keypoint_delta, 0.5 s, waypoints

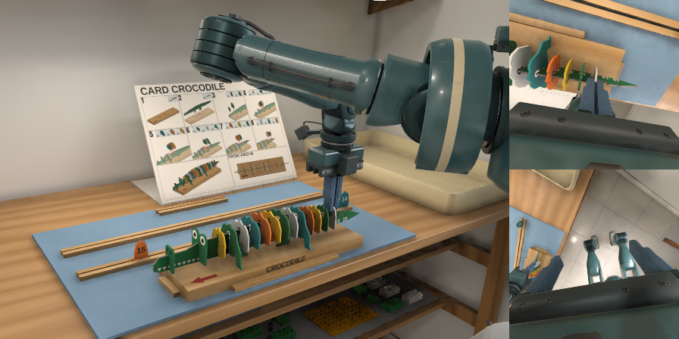R 524 139 1003, 0 100 0, 97 0 -24, 110. L 171 377 960, 0 100 1, 82 0 57, 2. Base. Camera 469, 1 31 95, 100 -4 0

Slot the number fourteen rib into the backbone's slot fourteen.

L500500501513500508488500491
